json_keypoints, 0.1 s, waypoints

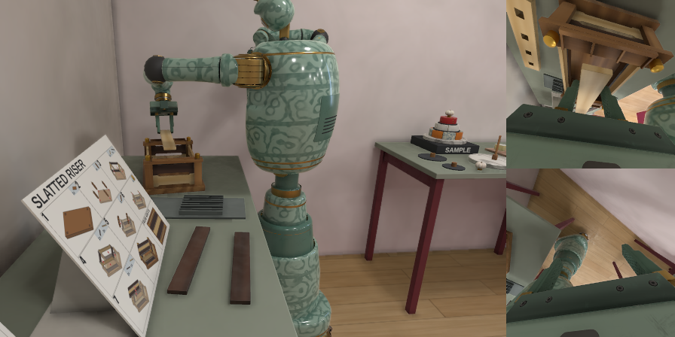R 362 -344 371, 0 -1 -100, -1 -100 1, 110. L 455 237 182, -40 34 -85, -64 -77 0, 41. Base. Camera -614 1232 485, 51 -80 -31, -84 -55 4
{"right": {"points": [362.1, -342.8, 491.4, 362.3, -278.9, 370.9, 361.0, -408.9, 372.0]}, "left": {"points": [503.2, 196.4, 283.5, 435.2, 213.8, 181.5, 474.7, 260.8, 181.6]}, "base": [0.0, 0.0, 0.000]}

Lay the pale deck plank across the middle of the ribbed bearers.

{"right": {"points": [361.5, -343.2, 492.2, 361.3, -278.2, 372.1, 361.4, -408.2, 372.2]}, "left": {"points": [504.8, 186.7, 277.3, 439.9, 207.8, 175.3, 473.0, 247.1, 175.3]}, "base": [0.0, -0.1, 0.000]}
